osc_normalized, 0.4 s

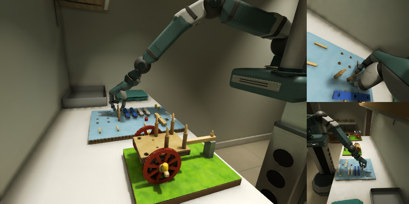R 355 628 67, 0 -1 -100, 45 90 -1, 9, tips 15 30 124, 15 64 126, 7 44 74. Base. Camera -350 731 326, 88 -36 -30, -36 -93 5

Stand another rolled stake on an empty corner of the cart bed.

[0.002, -0.001, -0.016, 0.000, 0.000, 0.000, 0.85, 0.000, 0.013, 0.000, 0.006, -0.019, 0.000, 0.000, 0.000, 0.000, 0.000, 0.000, 0.000]
